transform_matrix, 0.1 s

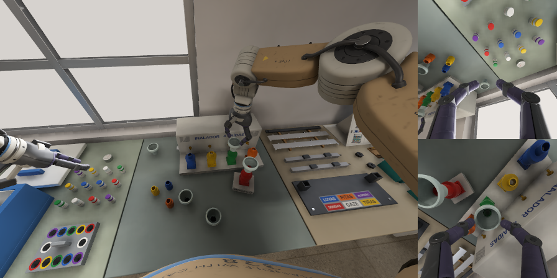R 497 -172 187, 1 0 -100, 78 62 1, 47, tips 0 -32 146, 0 32 146. L 411 381 222, 36 -22 -91, 52 85 0, 30, tips 0 24 146, 0 -23 146. Base. Head -7 45. Camera 99 -8 609, 69 -9 -72, -12 -99 0
right matrix: -0.625 0.781 0.005 0.497 0.781 0.625 0.004 -0.172 0.000 0.007 -1.000 0.187; gripper: 0.047; thumb: 0.000 -0.032 0.146; index: 0.000 0.032 0.146
left matrix: -0.773 0.522 0.360 0.411 0.475 0.853 -0.218 0.381 -0.421 0.002 -0.907 0.222; gripper: 0.030; thumb: 0.000 0.024 0.146; index: 0.000 -0.023 0.146
base: 0.000 0.000 0.000
head: -0.122 0.794

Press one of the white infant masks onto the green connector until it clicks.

right matrix: -0.625 0.781 0.005 0.497 0.781 0.625 0.004 -0.172 0.000 0.006 -1.000 0.187; gripper: 0.038; thumb: 0.000 -0.027 0.146; index: 0.000 0.027 0.146
left matrix: -0.773 0.522 0.360 0.411 0.475 0.853 -0.217 0.381 -0.421 0.003 -0.907 0.222; index: 0.000 -0.022 0.146
